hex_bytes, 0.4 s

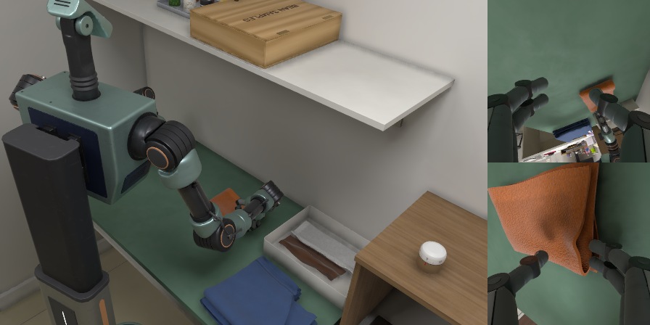R 45 1196 1319, -36 84 39, 58 54 -61, 50, tips 0 -34 146, 12 33 147, -12 33 147. L -277 1092 1607, 39 86 -34, 90 -27 34, 51, tips 0 34 145, 12 -33 147, -12 -34 147. Base. Camera 1243, 2 58 81, 100 -4 0

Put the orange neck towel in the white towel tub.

8077E17E37D77FE80098C800800800800800800800800800800800800800800800984800800800800800800800800800800800800
